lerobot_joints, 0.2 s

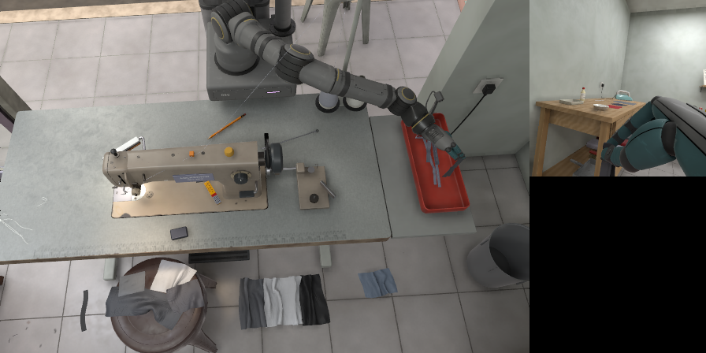R joints -32 79 59 56 24 -42 -34, 491 602 935, 32 73 -60, 88 1 48, 0, tips 13 34 105, 14 46 106, 6 37 57. Torso joints 517. Base. Camera 994 68 1942, -43 0 -91, 5 100 -2
{"j1.pos": -32.2, "j2.pos": 78.8, "j3.pos": 58.7, "j4.pos": 56.0, "j5.pos": 24.2, "j6.pos": -42.4, "j7.pos": -33.9, "grip.pos": 0, "thumb_x.pos": 12.7, "thumb_y.pos": 33.5, "thumb_z.pos": 104.7, "index_x.pos": 13.5, "index_y.pos": 46.2, "index_z.pos": 105.8, "middle_x.pos": 5.6, "middle_y.pos": 37.0, "middle_z.pos": 56.6, "t1.pos": 516.9, "forward.pos": 0.0, "left.pos": 0.0, "turn_left.pos": 0.0}

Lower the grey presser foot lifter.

{"j1.pos": -33.2, "j2.pos": 82.7, "j3.pos": 56.8, "j4.pos": 55.6, "j5.pos": 22.4, "j6.pos": -41.8, "j7.pos": -31.6, "grip.pos": 0, "thumb_x.pos": 12.7, "thumb_y.pos": 39.6, "thumb_z.pos": 102.7, "index_x.pos": 14.6, "index_y.pos": 39.9, "index_z.pos": 103.8, "middle_x.pos": 5.6, "middle_y.pos": 37.0, "middle_z.pos": 56.7, "t1.pos": 516.9, "forward.pos": 0.0, "left.pos": 0.0, "turn_left.pos": 0.0}
